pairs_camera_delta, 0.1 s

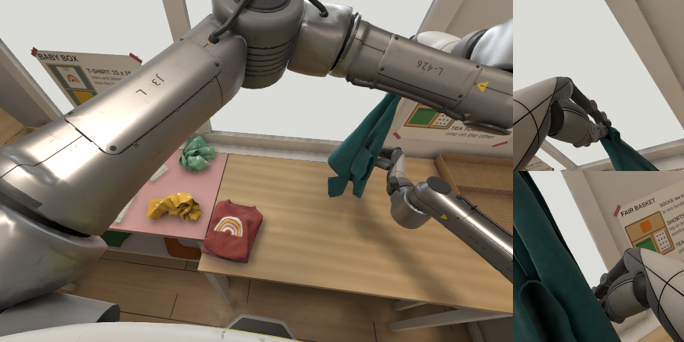R 356 -66 731, -52 -40 75, 71 -69 13, 0, tips 17 42 135, 26 52 135, 6 54 137, -11 51 132. L 327 -197 501, -6 28 96, 15 95 -27, 0, tips 19 -52 133, 28 -60 137, 3 -49 133, -11 -49 131. Base. Head 9 52. Camera 1605, 0 -62 -79

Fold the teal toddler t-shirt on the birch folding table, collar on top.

R: position x=-3 y=-1 z=+2 thumb thumb_x=+7 thumb_y=+47 thumb_z=-27 index index_x=-8 index_y=-24 index_z=-13 middle middle_x=-1 middle_y=-16 middle_z=-10 ring ring_x=+0 ring_y=+0 ring_z=+0 | L: position x=+0 y=+0 z=+0 thumb thumb_x=+5 thumb_y=-38 thumb_z=-24 index index_x=-10 index_y=+32 index_z=-15 middle middle_x=+3 middle_y=+8 middle_z=-5 ring ring_x=+0 ring_y=-2 ring_z=+1 | base forward=+0 left=+0 turn_left=+0.0
